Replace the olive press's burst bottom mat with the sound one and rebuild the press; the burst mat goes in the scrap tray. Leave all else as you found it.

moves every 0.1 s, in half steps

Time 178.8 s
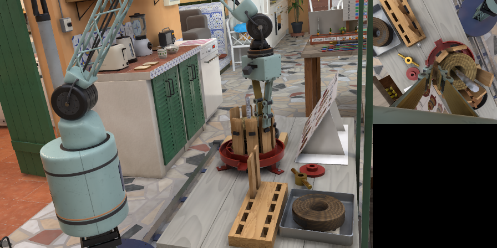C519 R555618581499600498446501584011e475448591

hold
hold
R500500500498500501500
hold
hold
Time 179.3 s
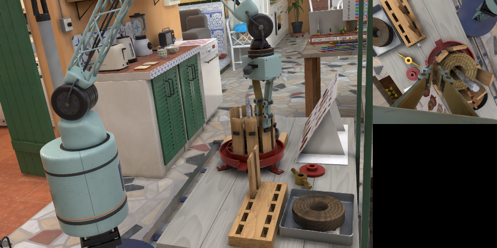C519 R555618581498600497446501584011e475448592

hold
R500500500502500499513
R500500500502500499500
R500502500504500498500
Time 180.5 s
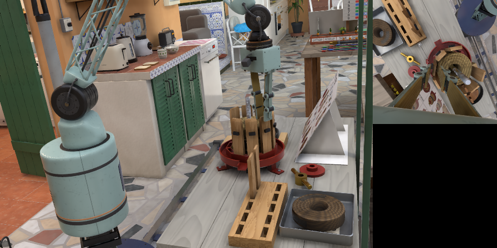C519 R555608580500600500446500584034e468443591

R490416474500492500500
R482432451501484502500
R470456426501476502500
R460476401501470502500
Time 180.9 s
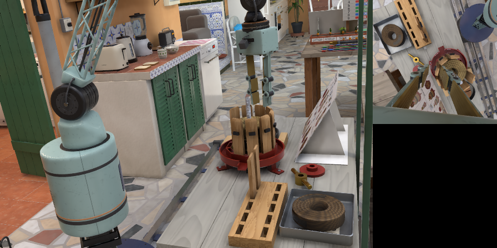C519 R551593570501600500436500577042e457437588

R454498389501466502500
R455520386499466503500
R454536389496466502500
R456546392496466502500
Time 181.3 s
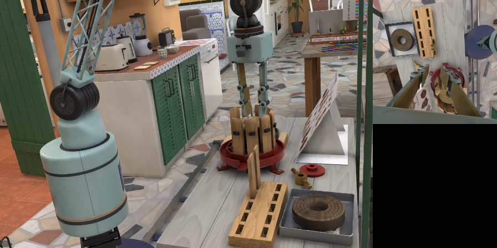C519 R542595546501600502418500558042e454437576

R459558398496468502500
R462570405496472500500
R471578429494478501500
R481578456494486501500
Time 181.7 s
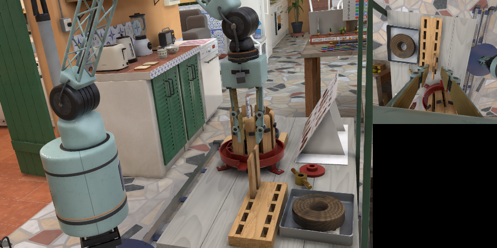C519 R534610526500600502408500539042e459443563

R491576480
R495572494
R501560502
R499542503497500499460
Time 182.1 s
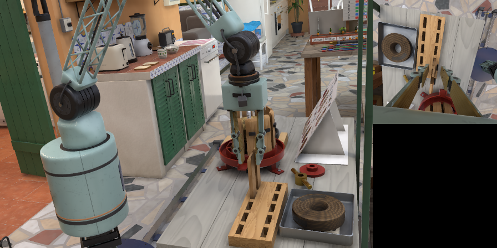C519 R533625523500600501407500537042e467449557

R498522501497500499460
R500508500498500501460
R500502500500500500464
hold
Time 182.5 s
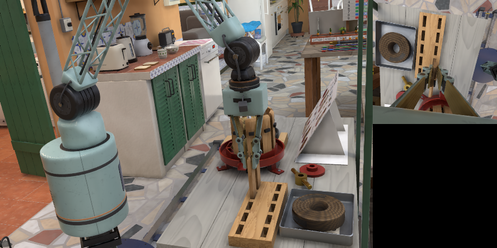C519 R533628523500600500407500536011e468450557

R500500500
hold
R500500500
hold
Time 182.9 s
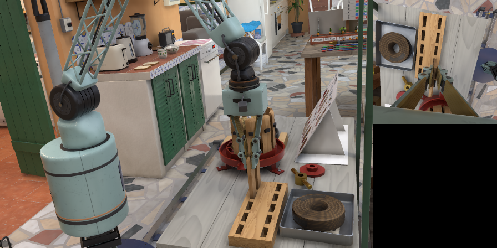C519 R533628523500600500407500537011e468450557

hold
R500476500
R498454501
R496450506500498500500
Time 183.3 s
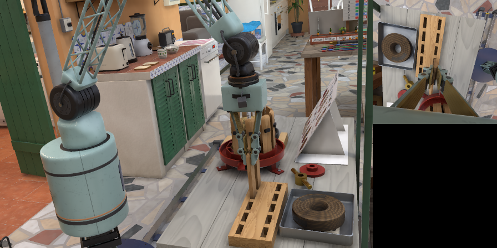C519 R533623523501600500407501537011e465448558

R492464515502494499500
R474466539503486496500
R455460563506480493500
R444458584507474490500
